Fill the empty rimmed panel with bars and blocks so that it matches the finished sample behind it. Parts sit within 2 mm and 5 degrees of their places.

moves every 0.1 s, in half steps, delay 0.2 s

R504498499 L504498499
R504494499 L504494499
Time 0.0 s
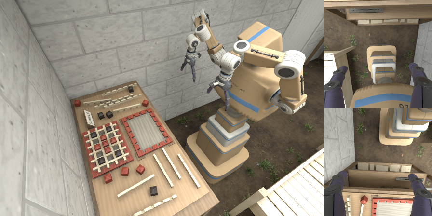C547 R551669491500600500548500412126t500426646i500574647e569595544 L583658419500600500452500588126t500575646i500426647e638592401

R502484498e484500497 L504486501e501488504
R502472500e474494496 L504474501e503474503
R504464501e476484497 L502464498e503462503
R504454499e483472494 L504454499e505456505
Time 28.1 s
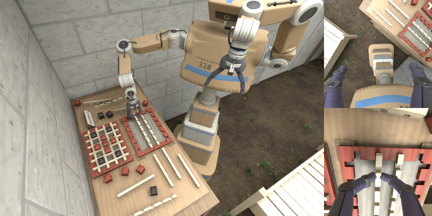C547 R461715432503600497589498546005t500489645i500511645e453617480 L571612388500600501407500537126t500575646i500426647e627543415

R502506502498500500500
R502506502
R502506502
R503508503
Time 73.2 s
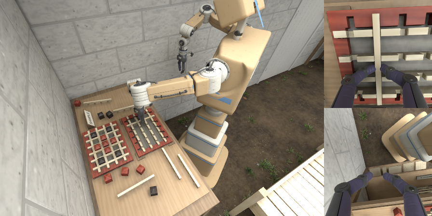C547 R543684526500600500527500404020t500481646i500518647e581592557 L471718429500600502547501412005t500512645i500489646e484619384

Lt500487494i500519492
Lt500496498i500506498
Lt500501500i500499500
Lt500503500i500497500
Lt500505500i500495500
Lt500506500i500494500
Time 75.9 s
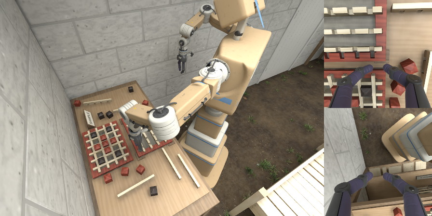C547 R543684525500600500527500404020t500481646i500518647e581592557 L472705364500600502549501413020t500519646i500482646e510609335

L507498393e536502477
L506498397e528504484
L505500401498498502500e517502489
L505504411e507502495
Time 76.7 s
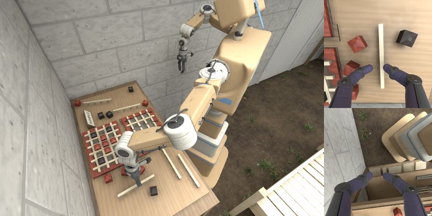C547 R543684525500600500527500404020t500481646i500518647e581592557 L473707325500600501550501413020t500519646i500482646e519609329

hold
hold
L502496500
L502500500
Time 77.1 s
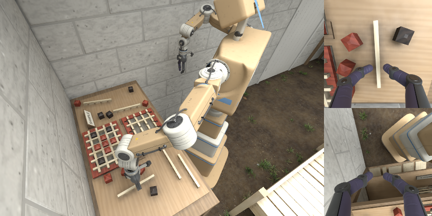C547 R543684526500600500527500404020t500481646i500518647e581592557 L473708324500600500550500413020t500519646i500482646e519609329

L503512503
L503524503
L502534502
L502540502
L502534500
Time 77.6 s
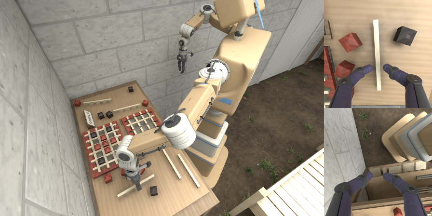C547 R543684526500600500527500404020t500481646i500518647e581592557 L473712324500600500550500414020t500519646i500482646e517610330

L504526501
L504514501
L504506501
hold
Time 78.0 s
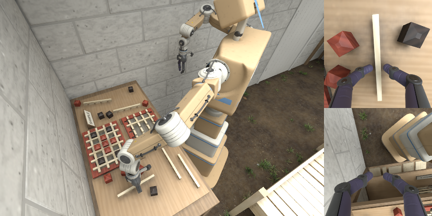C547 R543684526500600500527500404020t500481646i500518647e581592557 L473720324500600500550500414020t500519646i500482646e513611333

hold
Li500501500
Lt500496500i500505500
hold
Li500505500
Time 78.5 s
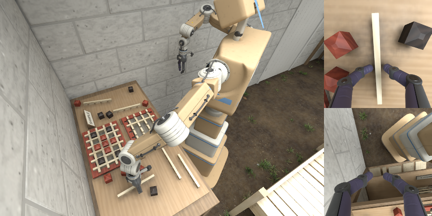C547 R543684526500600500527500404020t500481646i500518647e581592557 L473720324500600500550500413019t500518646i500483646e513611333

Lt500496500i500505500
Li500505500
Lt500496500i500502500
Lt500497499i500508497
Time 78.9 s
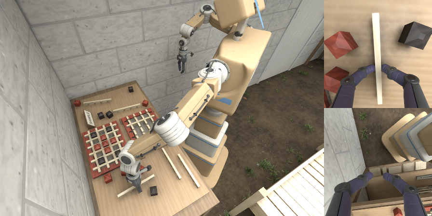C547 R543684526500600500527500404020t500481646i500518647e581592557 L473720324500600500550500413009t500514646i500488647e513611333

Lt500490495i500518491
Lt500483491i500527484
Lt500482491i500526485
L502482500i500526486
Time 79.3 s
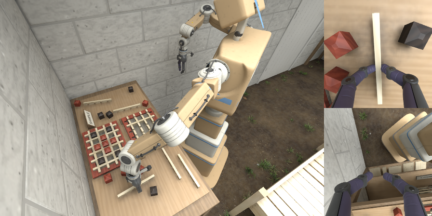C547 R543684525500600500527500404020t500481646i500518647e581592557 L473720324500600500550500414006t500513645i500490646e513611333

L502460500
L502440509
L504426517
L505434542
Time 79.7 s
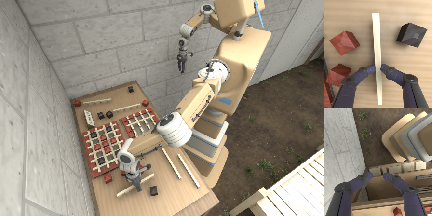C547 R543684525500600500527500404020t500481646i500518647e581592557 L473713325500600500550500414006t500512645i500490646e517610330

L506454577
L503476599
L504488605
L505494606502502500500
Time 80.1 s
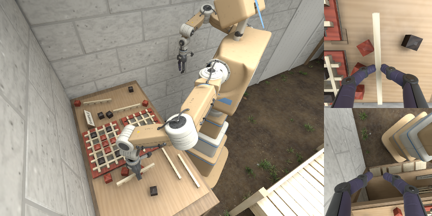C547 R543684526500600500527500404020t500481646i500518647e581592557 L473704339500600500550500413006t500512645i500490646e520608329

L505496608
L505496606
L504496603
L504498603502502500500
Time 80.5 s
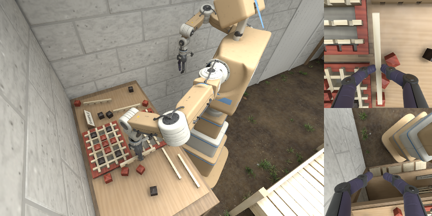C547 R543684526500600500527500404020t500481646i500518647e581592557 L474703362499600500549500413006t500512645i500490646e512609333

L505498606
L506498604502502500500
L504496603e440498567
L504498605e442500575
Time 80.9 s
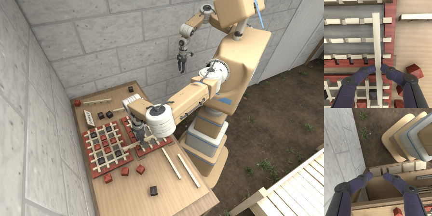C547 R543684526500600500527500404020t500481646i500518647e581592557 L474703384499600501548501412006t500512645i500490646e501610344

L504498605502502500500e448506579
L505506597e456512578
L505514591e462514580
L505524573e473518568
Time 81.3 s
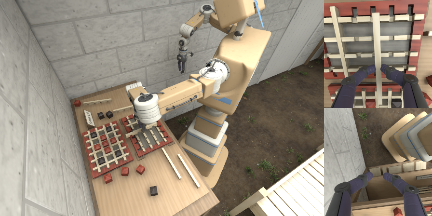C547 R543684526500600500527500404020t500481646i500518647e581592557 L475704406499600501547501412006t500512645i500490646e490611360

L503530550e483518551
L504524528
L504508509
hold
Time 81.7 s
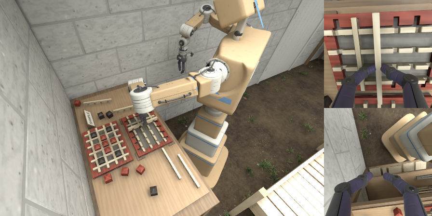C547 R543684526500600500527500404020t500481646i500518647e581592557 L475711418500600501547501412006t500512645i500490646e486614371

hold
hold
L504498499500502500500
L504502499502502500500
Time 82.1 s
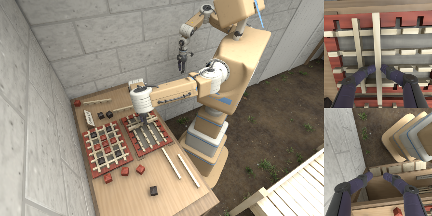C547 R543684526500600500527500404020t500481646i500518647e581592557 L475711418499600502547502412006t500512645i500490646e486615371

L504506499502502500500
L504506499
L504508501
L502508500
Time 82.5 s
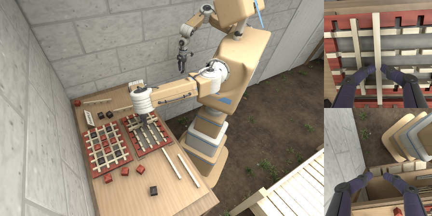C547 R543684526500600500527500404020t500481646i500518647e581592557 L476712418499600503546503411006t500512645i500490646e486615371

L502508500
L504508501
L504508501
L502508500
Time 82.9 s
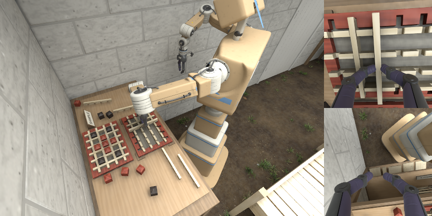C547 R543684526500600500527500404020t500481646i500518647e581592557 L476715418499600502546502411006t500512645i500490646e486617371

L502508500
L504508501
L504508501
L504506501
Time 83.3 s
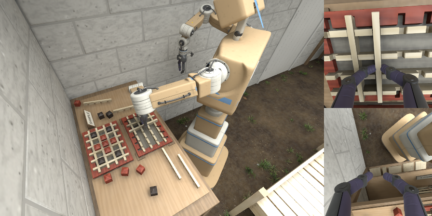C547 R543684526500600500527500404020t500481646i500518647e581592557 L476718418500600502546502411006t500512645i500490646e487618372

hold
hold
Lt500487494i500519491
Lt500496499i500506498
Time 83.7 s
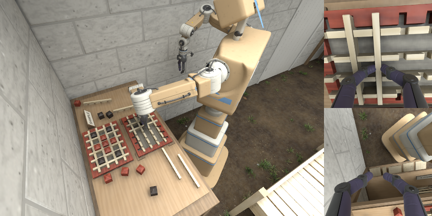C547 R543684526500600500527500404020t500481646i500518647e581592557 L476718418499600503546503411006t500512645i500490646e487619372

L502496498t500501500i500499500
Lt500504500i500497500
Lt500505500i500496500
hold
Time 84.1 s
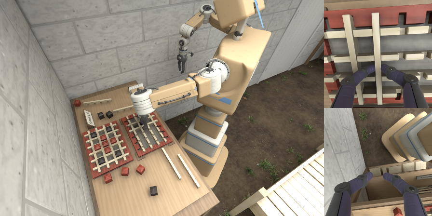C547 R543684526500600500527500404020t500481646i500518647e581592557 L476718418499600503546503411010t500514645i500487646e487619372

Lt500501500i500497500
Lt500501500i500497500
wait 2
L502492500i500499500
L502472500
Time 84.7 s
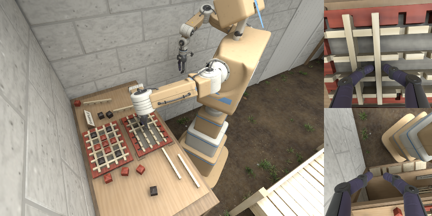C547 R543684526500600500527500404020t500481646i500518647e581592557 L476718418499600503546503411019t500518645i500483646e487619372

L505452497500504500500
L513446480500514502500
L521450462498524502500
L526460448498532502500
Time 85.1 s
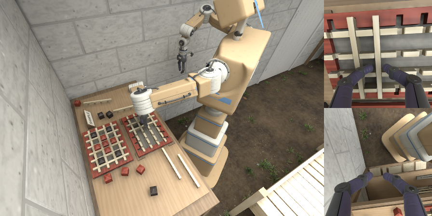C547 R543684526500600500527500404020t500481646i500518647e581592557 L476712417499600503544503410019t500518645i500482646e487615368

L528474445498536502500
L529484443497538503500
L531490441497538503500
L533494444500536502500
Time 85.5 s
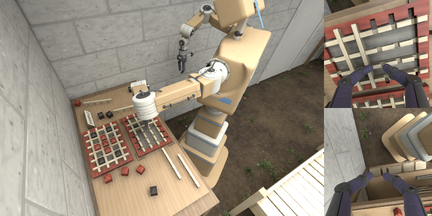C547 R543684525500600500527500404020t500481646i500518647e581592557 L481705406498600502521502402019t500518645i500482646e492611356

L532496446500536502500
L534496446499538504500
L534496448499536504500
L536498447499538504500
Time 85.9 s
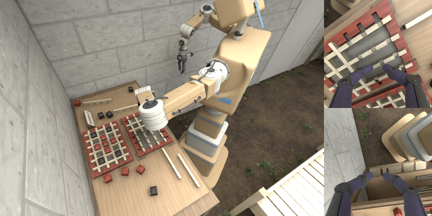C547 R543684525500600500527500404020t500481646i500518647e581592557 L487704393496600502493502400019t500518645i500482646e501611344

L536498448500538502500
L540496449500536502500
L542496450499536504500
L542498450501538504500e575492457
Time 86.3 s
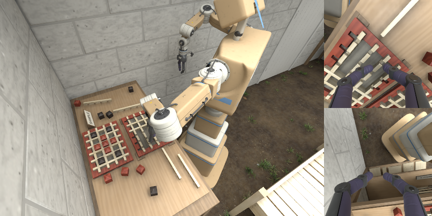C547 R543684526500600500527500404020t500481646i500518647e581592557 L495704380494600504462501407019t500518645i500482646e513609333

L542498450501540504500e579492456
L545498453502538502500e580492464
L545498453502538502500e582490471
L547498453502538502500e585490476
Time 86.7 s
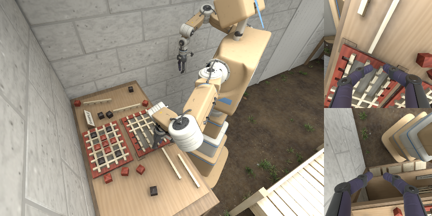C547 R543684525500600500527500404020t500481646i500518647e581592557 L503704371492600506441501419019t500518645i500482646e530607324

L547500455502538502500
L546504459502536502500
L539506463502532502500
L532508468502526502500
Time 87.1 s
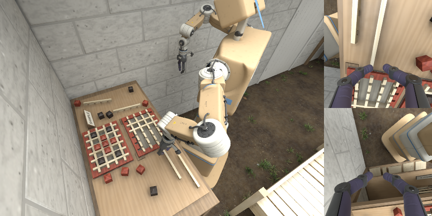C547 R543684526500600500527500404020t500481646i500518647e581592557 L512705361493599510421501439019t500518645i500482646e548604319

L524508477502520502500
L515504489
hold
hold
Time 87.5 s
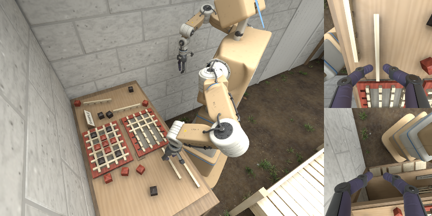C547 R543684526500600500527500404020t500481646i500518647e581592557 L518707355494599512412500453019t500518645i500482646e556603319

L502500500
L502512500500502500500
Re498498498 L502524502e492522500
L502536500
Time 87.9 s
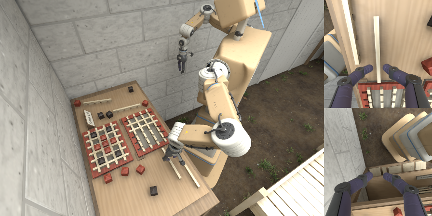C547 R543684526500600500527500404020t500481646i500518647e581592557 L518708355494599512412500453019t500518645i500482646e555604319

L502542500
L502538500500500502500
L502528502
L504516501
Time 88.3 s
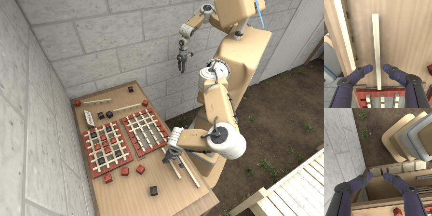C547 R543684525500600500527500404020t500481646i500518647e581592557 L518716355494599512411500454019t500518645i500482646e552610319

L504506501
L502500500
hold
hold
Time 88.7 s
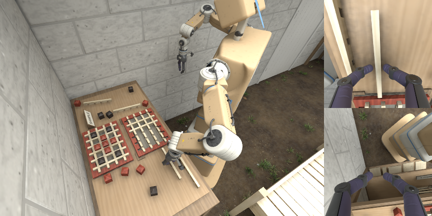C547 R543684526500600500527500404020t500481646i500518647e581592557 L518720355493599512411500454019t500518645i500482646e551611319

Lt500496500i500504500
hold
Li500504500
Lt500496500i500505500
hold
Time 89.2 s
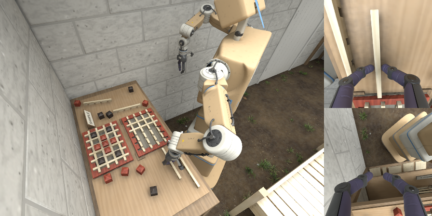C547 R543684526500600500527500404020t500481646i500518647e581592557 L518720355493599512411500454012t500515645i500485646e551611319

Lt500496500i500505500
Lt500497499i500506498
Lt500490495i500516492
Lt500484491i500526485
Lt500483491i500527485
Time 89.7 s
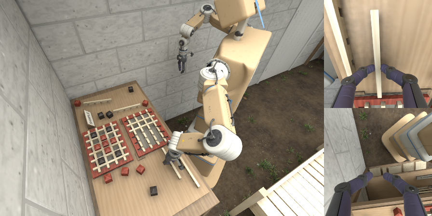C547 R543684526500600500527500404020t500481646i500518647e581592557 L518720355493599512411500454007t500512646i500488647e551611319

L502492500t500482492
L502472500
L502450502e515476499
L495434513500508500500e504472499
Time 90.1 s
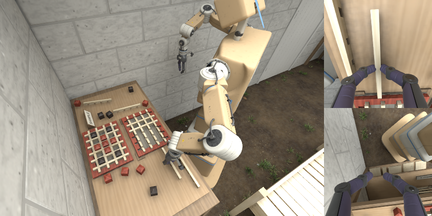C547 R543684525500600500527500404020t500481646i500518647e581592557 L518716355493599512411500454006t500511645i500489646e552610319

L483430529500516500500e483472502
L471446549500526498500
L461466565500534498500
L455484572500538500500
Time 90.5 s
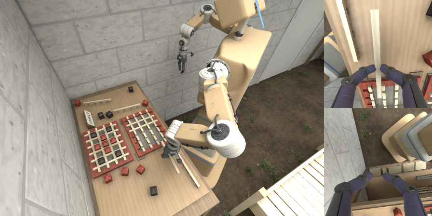C547 R544684526500600500527500404020t500481646i500518647e581592557 L514705361495599513407500464006t500511645i500489646e548604319

L453490574500540500500
L455494574500540500500
L457496573500538500500
L455496572500538500500
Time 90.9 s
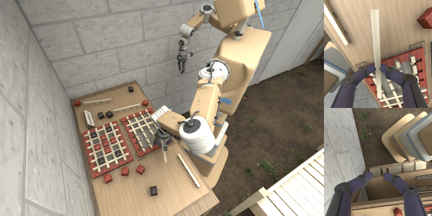C547 R543684526500600500527500404020t500481646i500518647e581592557 L504703376499599514400500492006t500511645i500489646e526607325

L454496572500540500500
L455496572500540500500
L455496574500538500500
L453496574500538502500
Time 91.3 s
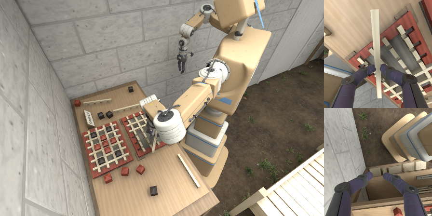C547 R543684526500600500527500404020t500481646i500518647e581592557 L494703392504599513402501522006t500511645i500489646e507610338

L455496572500538502500e436498576
L455496572502538500500
L455494572500538500500
L455496572500538500500
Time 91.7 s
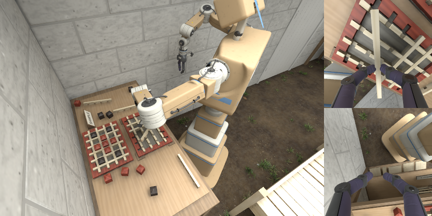C547 R543684526500600500527500404020t500481646i500518647e581592557 L484703408508599512413501549006t500511645i500489646e494610354

L455496574500540502500
L455498572500540502500
L456502570500538502500
L458508569500536502500
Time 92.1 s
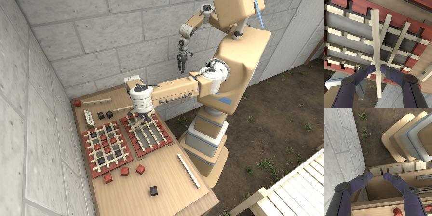C547 R543684526500600500527500404020t500481646i500518647e581592557 L474703424511599508431502572006t500511645i500489646e485610373

L464516562500532502500
L471524547500526502500
L481528533502518502500
L492518517
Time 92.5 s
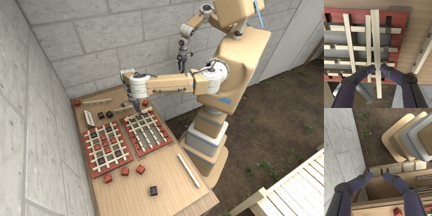C547 R543684526500600500527500404020t500481646i500518647e581592557 L466707437513599505450502586006t500511645i500489646e483612393

L499504504500502502500
hold
hold
hold
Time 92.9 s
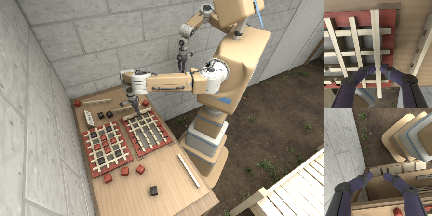C547 R543684526500600500527500404020t500481646i500518647e581592557 L464710439512599505453502588006t500511645i500489646e483614397

hold
L504500499
L506504499
L508506502
L508508502
L506508499498502500500
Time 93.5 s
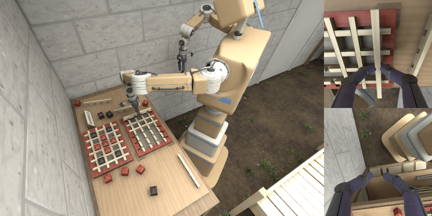C547 R543684526500600500527500404020t500481646i500518647e581592557 L464711439512599505453501588006t500511645i500489646e483615397

L504508499
L504508501
L502508498
L502508498
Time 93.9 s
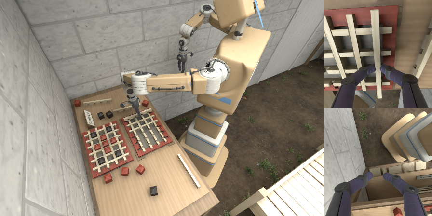C547 R543684526500600500527500404020t500481646i500518647e581592557 L465713439513599504454502589006t500511645i500489646e484616398

L504508501
L504508501
L504508499
L504508499
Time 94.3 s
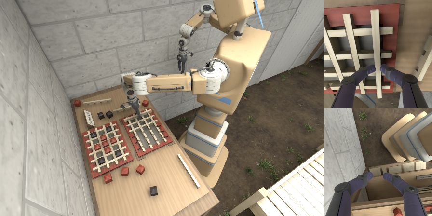C547 R543684526500600500527500404020t500481646i500518647e581592557 L465716439513599504454502589006t500511645i500489646e484618399

L504506499
hold
hold
Lt500483491i500524487
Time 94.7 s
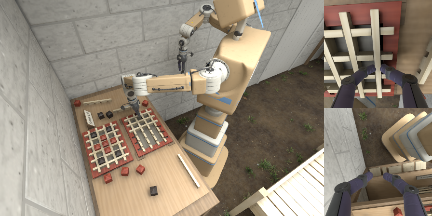C547 R543684526500600500527500404020t500481646i500518647e581592557 L465718439513599504454502589006t500511645i500489646e484619399

Lt500492496i500512495
Lt500501500i500500501
Lt500502500i500498500
Lt500504500i500496499
Lt500505500i500496499
